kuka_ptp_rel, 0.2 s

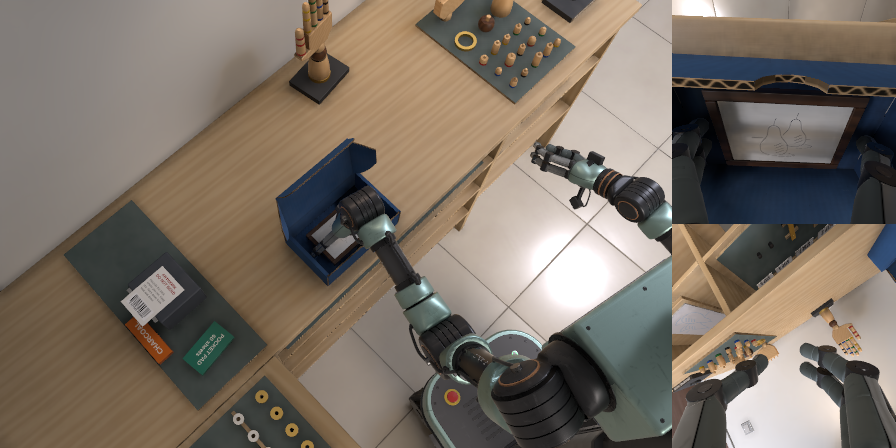R joints -31 11 133 10 -35 -59, 463 -234 144, 91 13 -40, 9 88 47, 34, tips 0 -26 146, 12 25 147, -12 25 147. L joints 22 -3 81 -6 -89 -79, 590 226 18, 24 5 -97, -18 98 0, 126, tips 0 86 139, 12 -85 140, -12 -85 140. Torso joints 741. Base. Camera 140 517 1402, 32 -19 -93, -54 -84 -1

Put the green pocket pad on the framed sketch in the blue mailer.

R: GRIP(34.3)
L: PTP_REL {A1 0.87, A2 -0.03, A3 2.94, A4 -0.03, A5 -3.79, A6 -0.34}
L: SET_thumb({thumb_x 0.0, thumb_y -4.2, thumb_z 2.8})
L: SET_index({index_x 0.0, index_y 1.6, index_z 0.5})
L: SET_middle({middle_x 0.0, middle_y 3.9, middle_z 1.9})
